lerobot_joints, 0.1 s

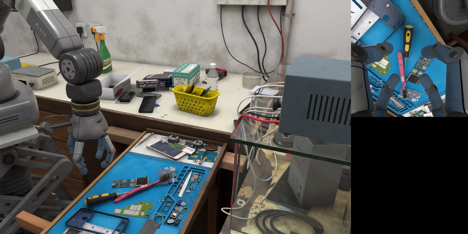R joints 72 46 88 -3 47 -106, 145 -414 771, -5 1 -100, 80 60 -3, 53, tips 0 -37 122, 29 0 122, 0 29 122, -29 0 122. Torso joints 126. Camera -57 -1016 1168, 54 72 -43, 79 -61 -3
{"j1.pos": 71.9, "j2.pos": 45.9, "j3.pos": 88.4, "j4.pos": -3.4, "j5.pos": 47.3, "j6.pos": -106.1, "grip.pos": 42, "thumb_x.pos": 0.0, "thumb_y.pos": -36.7, "thumb_z.pos": 122.4, "index_x.pos": 29.4, "index_y.pos": 0.0, "index_z.pos": 121.9, "middle_x.pos": 0.0, "middle_y.pos": 29.4, "middle_z.pos": 121.9, "ring_x.pos": -29.4, "ring_y.pos": 0.0, "ring_z.pos": 121.9, "t1.pos": 126.5}

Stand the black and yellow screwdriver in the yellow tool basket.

{"j1.pos": 71.9, "j2.pos": 50.0, "j3.pos": 87.6, "j4.pos": -3.6, "j5.pos": 43.7, "j6.pos": -100.3, "grip.pos": 43, "thumb_x.pos": 0.0, "thumb_y.pos": -34.7, "thumb_z.pos": 123.4, "index_x.pos": 34.4, "index_y.pos": 0.0, "index_z.pos": 122.9, "middle_x.pos": 0.0, "middle_y.pos": 34.4, "middle_z.pos": 122.9, "ring_x.pos": -34.4, "ring_y.pos": 0.0, "ring_z.pos": 122.9, "t1.pos": 126.5}
